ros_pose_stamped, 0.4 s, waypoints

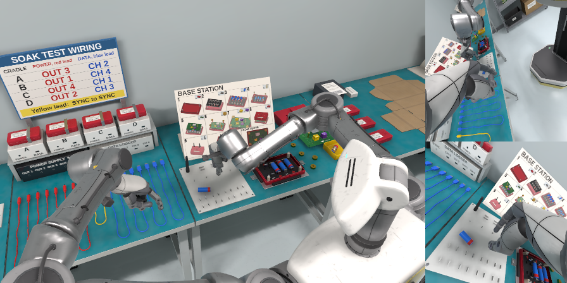R 641 -29 111, 0 1 -100, 96 -28 -1, 13, tips 15 30 134, 16 71 136, 7 47 80, -11 43 71. L 512 322 231, 0 15 -99, -6 99 14, 0, tips 27 -85 102, 31 -119 131, 6 -44 70, -11 -41 63. Base. Camera -113 455 998, 65 -40 -65, -54 -84 -1
right_pose: {position: {x: 0.6405, y: -0.0295, z: 0.1108}, orientation: {x: -0.799, y: -0.601, z: -0.001, w: 0.005}}
right_gripper: {position: 0.0132}
right_thumb: {thumb_x: 0.0151, thumb_y: 0.0297, thumb_z: 0.1339}
right_index: {index_x: 0.0162, index_y: 0.0711, index_z: 0.1356}
right_middle: {middle_x: 0.0071, middle_y: 0.0470, middle_z: 0.0802}
right_ring: {ring_x: -0.0107, ring_y: 0.0434, ring_z: 0.0711}
left_pose: {position: {x: 0.5122, y: 0.3223, z: 0.2308}, orientation: {x: -0.032, y: 0.997, z: 0.073, w: 0.003}}
left_gripper: {position: 0.0000}
left_thumb: {thumb_x: 0.0272, thumb_y: -0.0853, thumb_z: 0.1023}
left_index: {index_x: 0.0312, index_y: -0.1188, index_z: 0.1309}
left_middle: {middle_x: 0.0056, middle_y: -0.0436, middle_z: 0.0703}
left_ring: {ring_x: -0.0106, ring_y: -0.0411, ring_z: 0.0633}
base: {forward: 0.0000, left: 0.0000, turn_left: 0.000}

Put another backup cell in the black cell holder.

right_pose: {position: {x: 0.6493, y: 0.0218, z: 0.0751}, orientation: {x: -0.870, y: -0.493, z: -0.001, w: -0.002}}
right_gripper: {position: 0.0134}
right_thumb: {thumb_x: 0.0149, thumb_y: 0.0296, thumb_z: 0.1339}
right_index: {index_x: 0.0159, index_y: 0.0714, index_z: 0.1355}
right_middle: {middle_x: 0.0071, middle_y: 0.0471, middle_z: 0.0804}
right_ring: {ring_x: -0.0108, ring_y: 0.0430, ring_z: 0.0714}
left_pose: {position: {x: 0.5122, y: 0.3226, z: 0.2304}, orientation: {x: -0.032, y: 0.997, z: 0.072, w: 0.003}}
left_thumb: {thumb_x: 0.0273, thumb_y: -0.0855, thumb_z: 0.1026}
left_index: {index_x: 0.0312, index_y: -0.1190, index_z: 0.1309}
left_middle: {middle_x: 0.0063, middle_y: -0.0433, middle_z: 0.0696}
left_ring: {ring_x: -0.0105, ring_y: -0.0402, ring_z: 0.0641}
